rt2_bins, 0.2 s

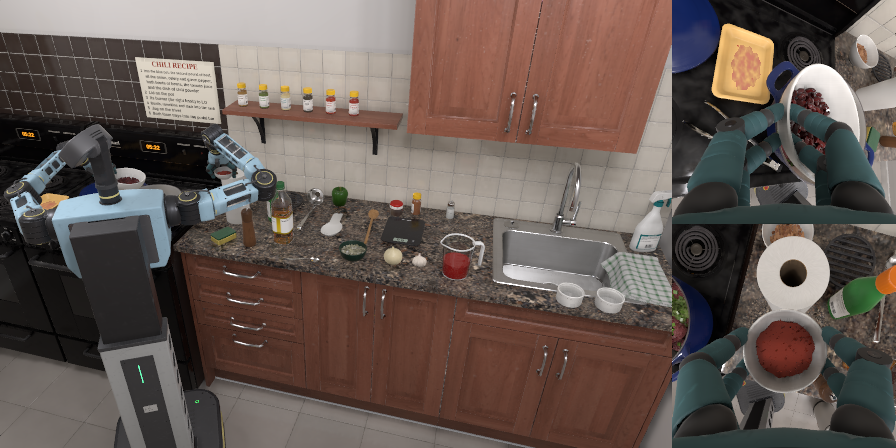R 471 -371 279, 41 -11 -91, -25 -97 0, 70, tips 19 -41 131, 19 45 131, -19 44 131, -19 -42 131. L 680 104 226, 36 -54 -76, -41 -82 39, 0, tips 18 8 130, 19 -5 129, -19 -8 129, -19 6 130. Base. Camera -1511 -342 1161, 83 -22 -51, -25 -97 0

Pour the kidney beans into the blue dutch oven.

0 128 128 128 128 128 128 130 128 128 128 128 128 128 128 128 128 128 128 128 133 122 136 158 118 115 255 128 128 128 128 128 128 128 128 128 128 128 128 128 128 128
